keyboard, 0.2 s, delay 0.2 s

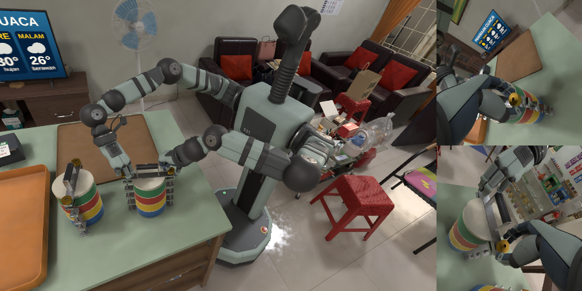R -219 595 470, 0 100 1, 73 1 -68, 29, tips 12 19 104, 20 61 106, 6 60 105, -9 35 49. L -73 596 501, 0 100 1, 84 0 -55, 29, tips 13 -19 104, 20 -60 105, 6 -61 105, -8 -34 50. Base. Camera 810, 10 67 73, 99 -15 0

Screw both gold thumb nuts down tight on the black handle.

R> ring 0 0 1 L> thumb 0 1 0 ring 0 0 1
